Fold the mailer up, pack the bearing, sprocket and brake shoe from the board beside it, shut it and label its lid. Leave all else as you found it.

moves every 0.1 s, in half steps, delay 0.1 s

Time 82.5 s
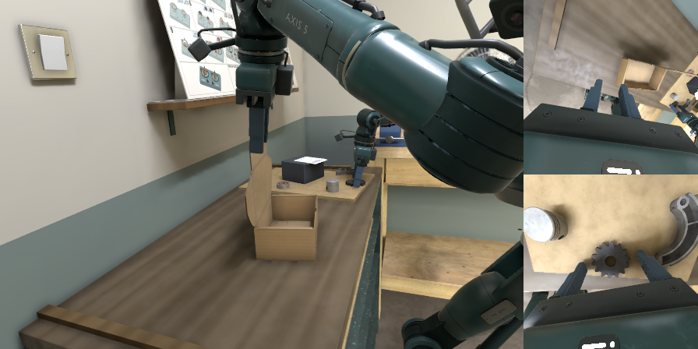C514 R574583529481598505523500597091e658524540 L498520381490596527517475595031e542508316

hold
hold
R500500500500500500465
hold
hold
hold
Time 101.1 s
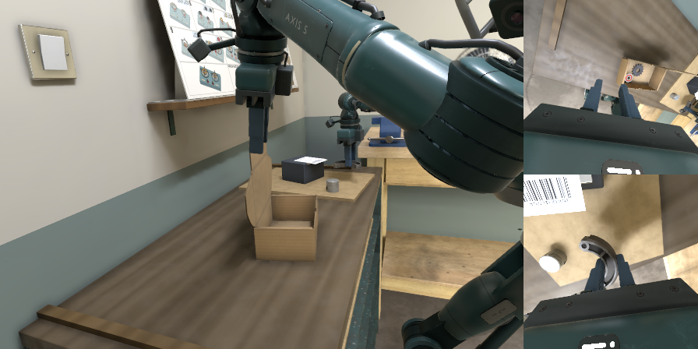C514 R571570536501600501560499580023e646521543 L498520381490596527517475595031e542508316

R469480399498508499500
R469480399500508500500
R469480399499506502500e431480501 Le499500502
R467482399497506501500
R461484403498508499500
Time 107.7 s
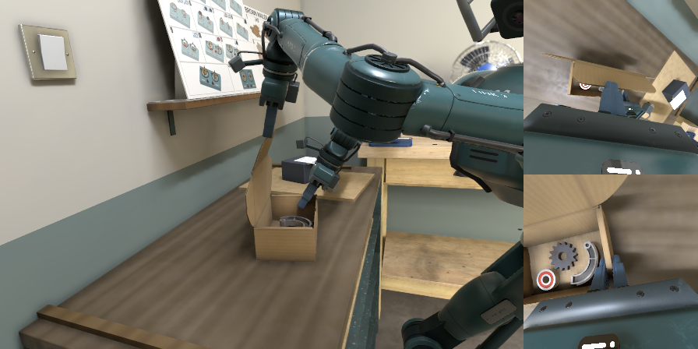C514 R520577463447584509517500598009e581515524 L503525433478593529516474595000e532504351

R499500497500500500497 L532590495
R500500500498498499497 L504584501
R500500500498498499497 L472574506
L447556509
R499500497500500500497 L440538511
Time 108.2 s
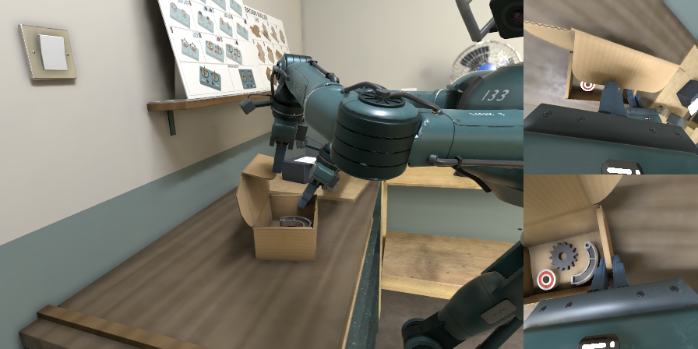C514 R520576463447584509517501598009e582514524 L504545433480594528516474595000e531514346

L458520507
L487504499
L524484484501500509500
L551466469500500517500
L563458456497500523500e511470444
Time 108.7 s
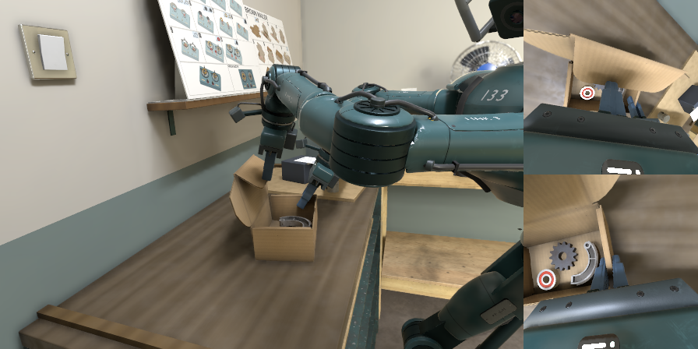C514 R520576463447584509518501598009e581514524 L501547432476593529517475595000e531516347

L562458453498500527500
L558460452496500531500
R500500500501498498500 L553462454497502529500
L533474472499502519500
hold
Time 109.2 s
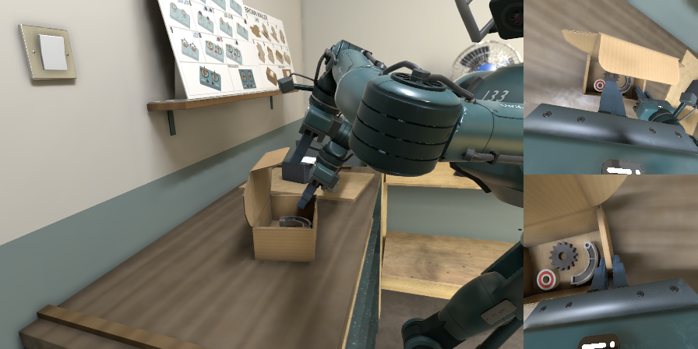C514 R520577463447584509518500598009e581515524 L515536420455585527523482596000e534509334

hold
L500502500
hold
L497502492499500502500
L480506470499500508500
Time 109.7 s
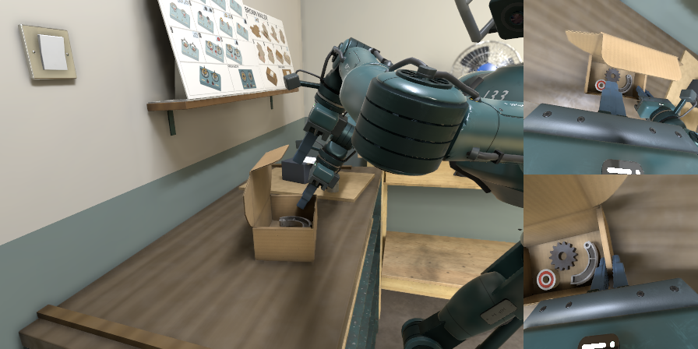C514 R520577463447584509518500598009e581515524 L516536420454584527524482595000e535509332

L463510447498500516500
L455512435498502521500
L455512435498502521500
L455514435498502521500e534518430
L454516437498502521500e537516433
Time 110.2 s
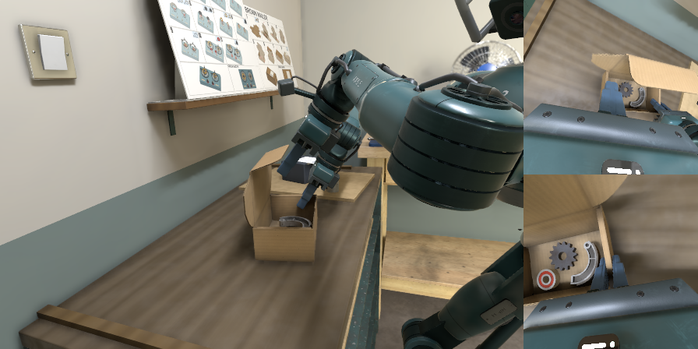C514 R520577463447584509518500598009e581515524 L506539406442577527527487595000e539513320

L449520445499502523500
L443528458499502523500
L439536480499502523500
L439544497498500521500
L439548508498500521500
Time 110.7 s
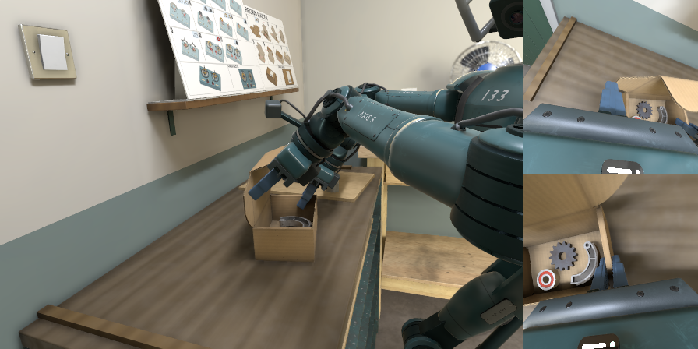C514 R520577463447584509518500598009e581514524 L491546395428563527530494595000e547519307

L439548512498502521500
L439546512500502522500
L447542513499502519500
L477526521e487516521
L510508530500500504500e487506523
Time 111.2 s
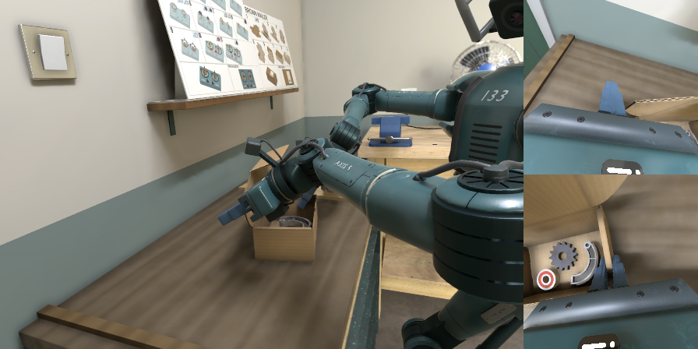C514 R520577463447584509518500598009e581514524 L476558398418551527532501595000e544528311

L533500526e491498512
L540504518e496502505
R501500496 L545508522
L543512532
L537516543
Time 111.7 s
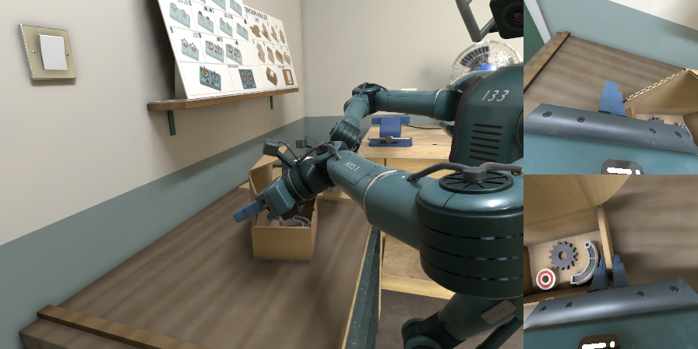C514 R520577464447584511519500598009e581514524 L485558404418549528532500595000e543529314

L525514546
L511512543
L501510535
L499506519
hold
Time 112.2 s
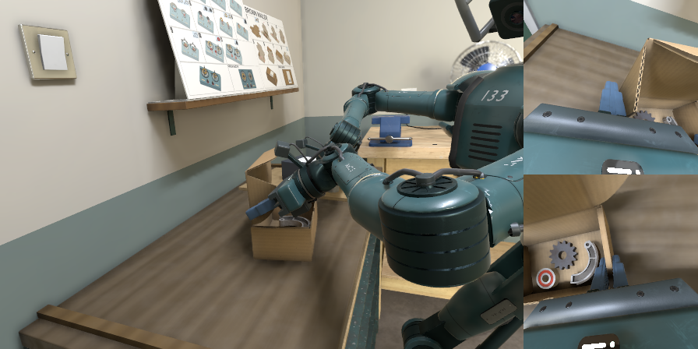C514 R520577463447584510519500598009e581514524 L489561414418550528532500595000e538532323

hold
hold
R501500498498498499540
R501500498500498500540
R501500498500498500540
R500500500500498500540
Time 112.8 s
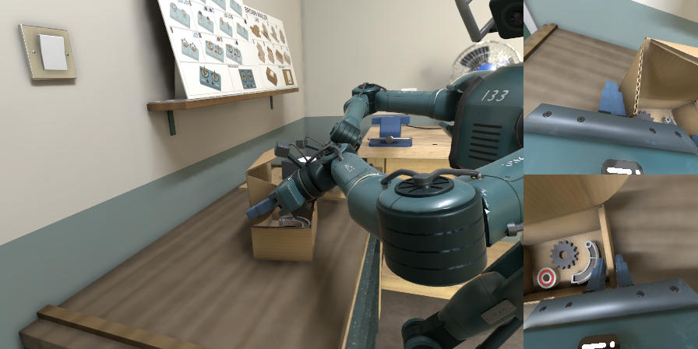C514 R520577463447584510518500598023e581514524 L489561414418550528532500595000e538532324

R500500500500500500540
R500500500500500500540 L499500502
R500500500500500500540
R499500502500500500540
R500500500500500500538
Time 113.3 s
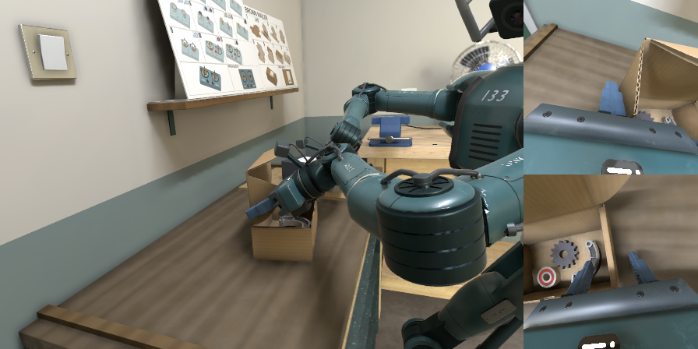C514 R520576463447584509517500599068e581514524 L489561414418550528532500595000e538532324

R500500500
hold
hold
hold
hold
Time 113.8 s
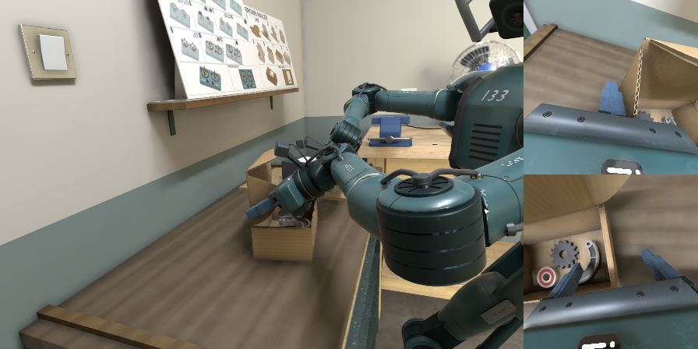C514 R520576463447584509517500599106e581514524 L489561414418550528532500595000e538532324

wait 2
R503480503497502503500
R511442511488508508500
R510416519481514514500 L500500500
R497418529480518518500e548476532
R480434535477520519500
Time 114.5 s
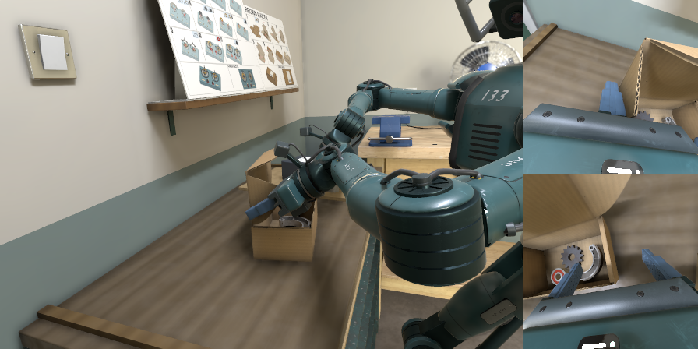C514 R521566465442581506522508597106e587512528 L489561414418550528532500595000e538532324

R469448541477520519500
R463456545477520521500
R463456545477520521500
R460456542477520521500
R457460537477520521500
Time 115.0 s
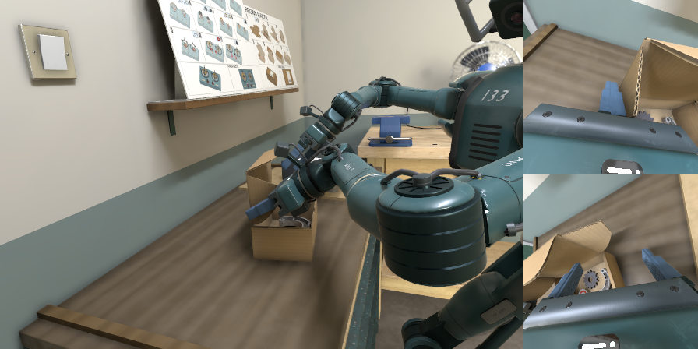C514 R514552475429571502535533588106e598511535 L489561414418550528532500595000e538533324

R452468524477520521500
R443476508477520521500
R435482491477520521500
R432486482477520521500e454512475
R444488484480518518500e461510478
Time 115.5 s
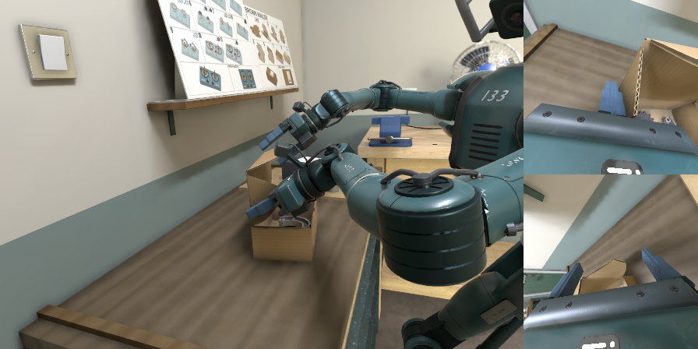C514 R500544480418557502542557571106e596515534 L489561414418550528532500595000e538532324

R471494491e479504487
hold
hold
hold
R502500484
